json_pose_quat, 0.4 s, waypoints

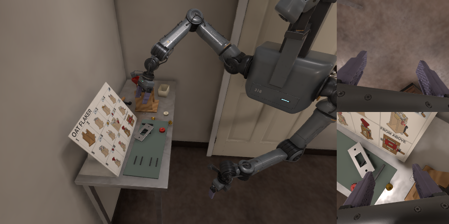R 478 -579 1017, 41 -8 -91, -20 -98 -1, 72. L 461 -10 655, 2 -4 -100, -95 30 -3, 94. Base. Camera 1025 130 1623, -58 -52 -63, -67 74 0
{"right": {"position": [0.478, -0.579, 1.017], "rotation": [0.018, 0.971, -0.100, 0.215], "gripper": 0.072}, "left": {"position": [0.461, -0.010, 0.655], "rotation": [0.003, 0.591, -0.806, 0.023], "gripper": 0.094}, "base": [0.000, 0.000, 0.000]}

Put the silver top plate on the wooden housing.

{"right": {"position": [0.549, -0.476, 0.912], "rotation": [0.007, 0.954, 0.099, 0.284]}, "left": {"position": [0.461, -0.009, 0.655]}}
